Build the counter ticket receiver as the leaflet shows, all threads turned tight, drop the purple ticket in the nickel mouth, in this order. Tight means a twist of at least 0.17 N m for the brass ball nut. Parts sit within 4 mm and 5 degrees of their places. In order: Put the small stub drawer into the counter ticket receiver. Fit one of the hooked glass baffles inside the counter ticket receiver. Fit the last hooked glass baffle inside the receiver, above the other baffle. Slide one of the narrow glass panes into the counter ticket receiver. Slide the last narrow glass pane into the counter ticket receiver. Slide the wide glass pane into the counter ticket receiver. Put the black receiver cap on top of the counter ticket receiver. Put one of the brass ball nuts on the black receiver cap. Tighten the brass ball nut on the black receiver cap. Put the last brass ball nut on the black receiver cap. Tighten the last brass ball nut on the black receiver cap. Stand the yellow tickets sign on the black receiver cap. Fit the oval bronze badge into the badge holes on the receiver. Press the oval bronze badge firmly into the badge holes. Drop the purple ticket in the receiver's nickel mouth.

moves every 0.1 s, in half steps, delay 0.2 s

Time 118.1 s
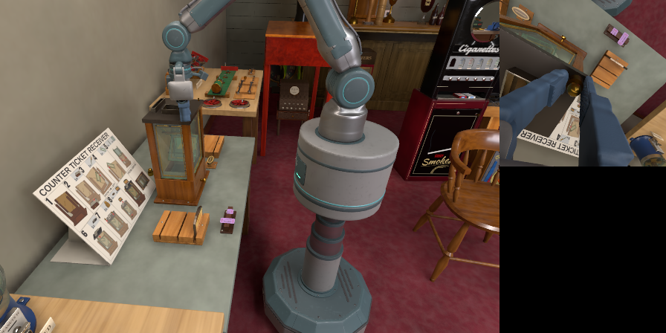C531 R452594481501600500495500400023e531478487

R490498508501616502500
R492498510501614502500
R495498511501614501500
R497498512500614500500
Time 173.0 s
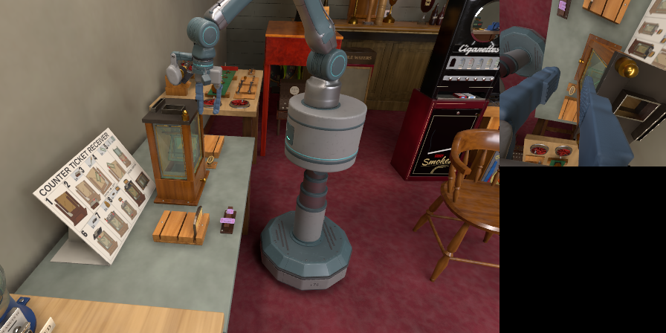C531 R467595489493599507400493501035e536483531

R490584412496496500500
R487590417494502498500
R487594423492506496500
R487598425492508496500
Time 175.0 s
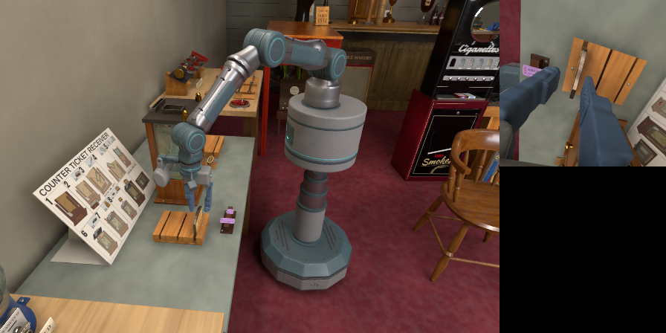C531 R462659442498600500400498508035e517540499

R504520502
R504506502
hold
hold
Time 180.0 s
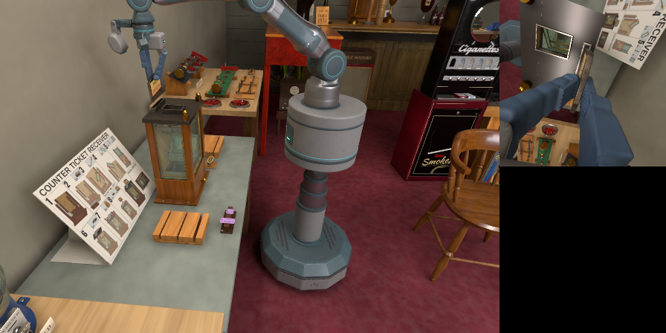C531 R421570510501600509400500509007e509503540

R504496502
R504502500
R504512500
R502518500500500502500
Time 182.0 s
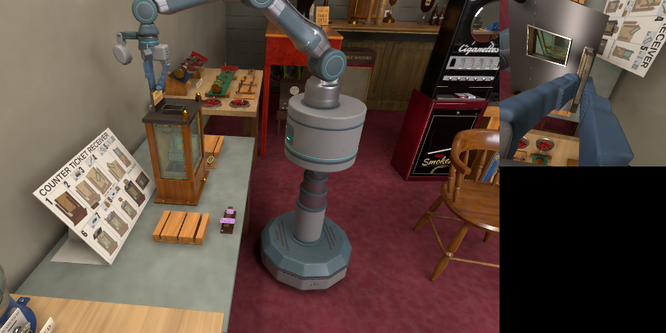C531 R422580510499600500400499509007e511500543

hold
R502498504
hold
hold
R502500504500500500533
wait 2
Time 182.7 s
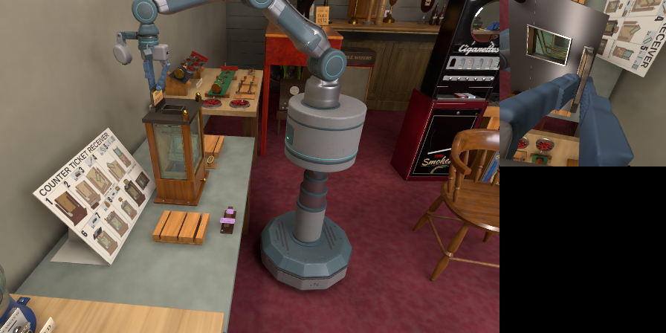C531 R422580511499600500400500509007e511500543

R502498502
hold
hold
R502486502
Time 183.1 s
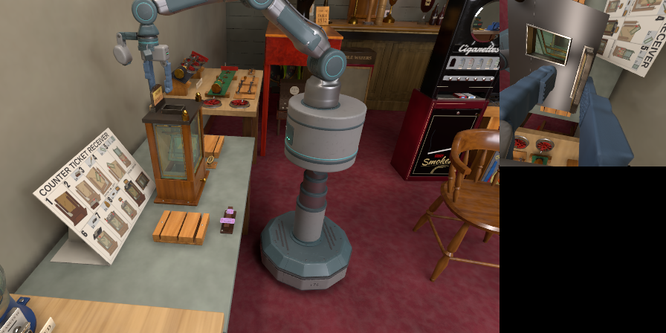C531 R422580511500600500400500509040e511500543

R500466504
R500446504
R502430504
R504432502
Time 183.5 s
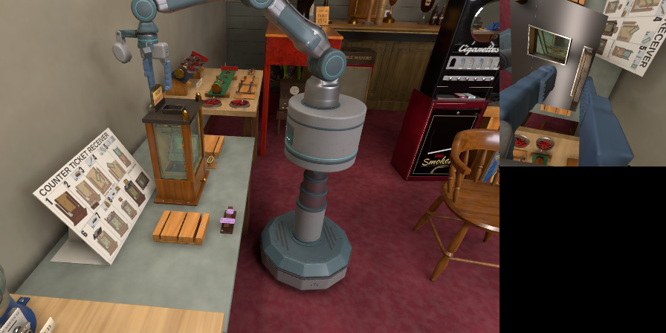C531 R421576511500600500400500509040e511500543

R504446502
R502466502
hold
hold
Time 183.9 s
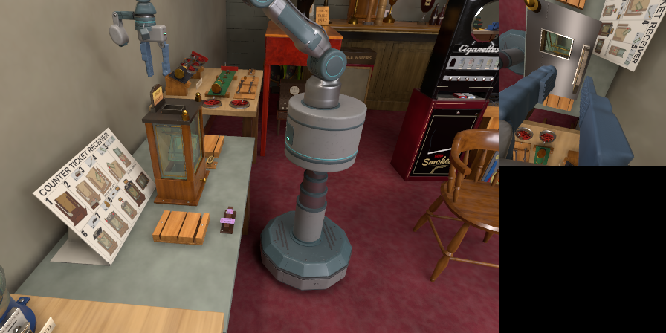C531 R421563511499600500400499509040e512499543

hold
hold
B497500500
B486499500
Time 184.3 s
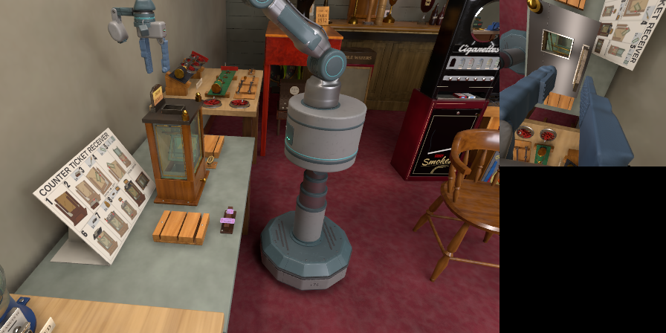C531 R421563511500600500400500509040e511499543

B472498500
B458496500
B448496500
R504496504 B443496500
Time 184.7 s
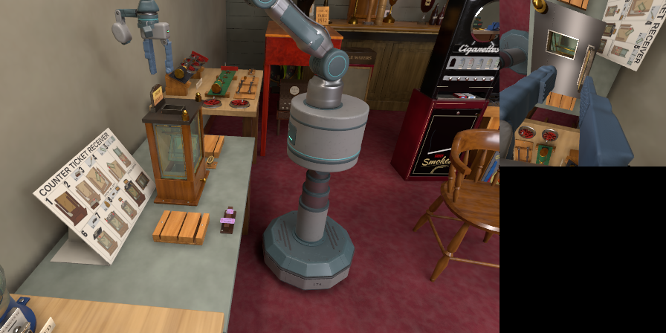C531 R429563512500600500400500509040e523498545

B442496499
B444496499
B450496500
B461497500
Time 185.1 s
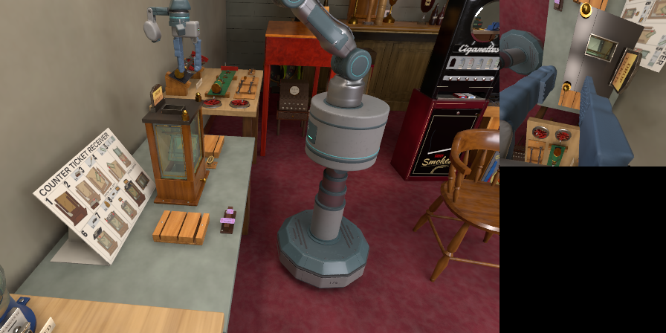C531 R457562515500600500400500509040e547499548

B475498500
hold
R498500502500500500500
hold
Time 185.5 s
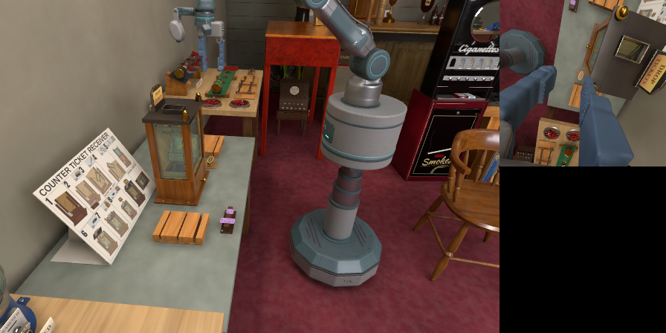C531 R469562517499600500400499509040e558500549

hold
hold
hold
hold
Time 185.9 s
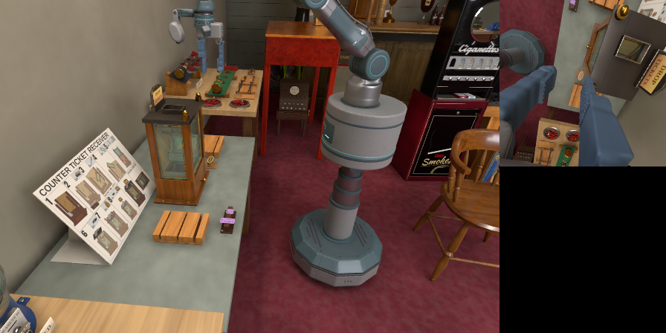C531 R468563517499600500400499509040e558499549

hold
R507516513498502502500
R510538527498504502500
R512562543496506502500
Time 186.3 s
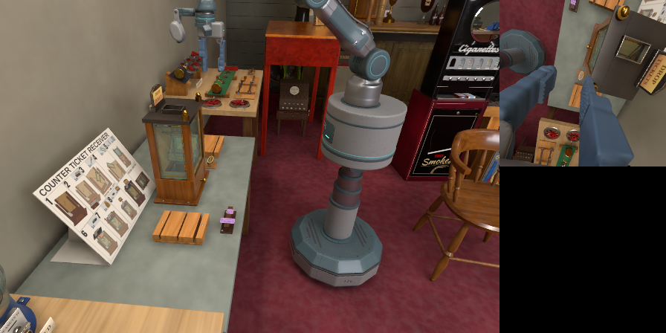C531 R468563517499600500400499509040e559498550

R513584551496508504500
R515598559495510507500
R516602560495510507500
R512604563495508507500
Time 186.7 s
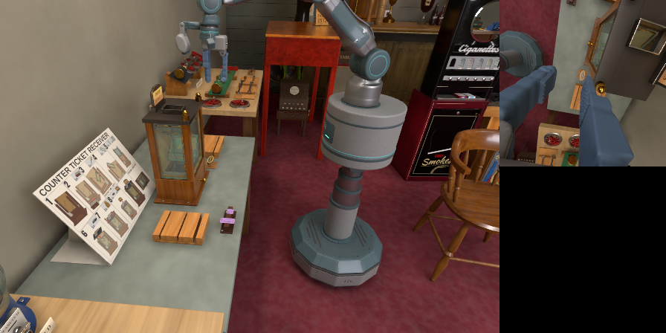C531 R470579526497600497401497515040e562493556

R506606560495508509500
R500606557496508509500
R494608552496506509500
R488610548496502509500
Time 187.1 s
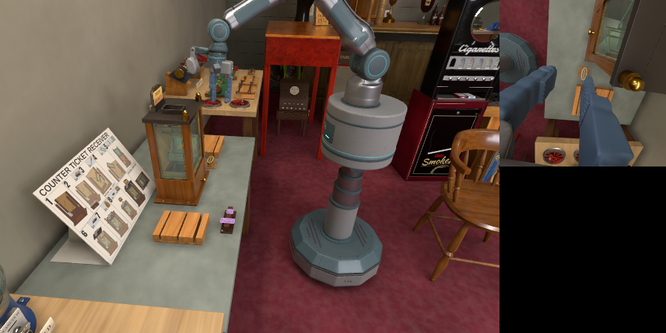C531 R472602539491599494403492521040e560494561

R485612544500500510500
R484612538504494509500
R483614533506490509500
R477614527507488507500
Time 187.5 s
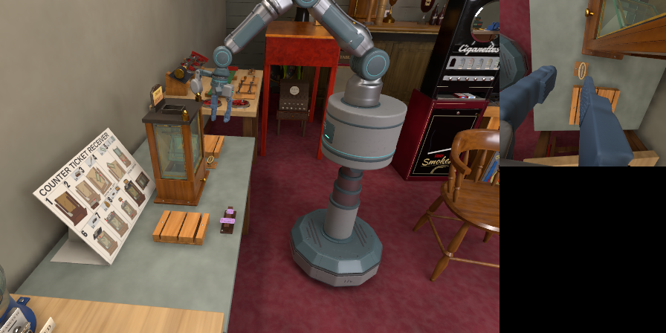C531 R468630550484598493403486521040e551504565

R473612521509488504500
R474602514510490500500
R475586509510494499500
R480560504508496499500
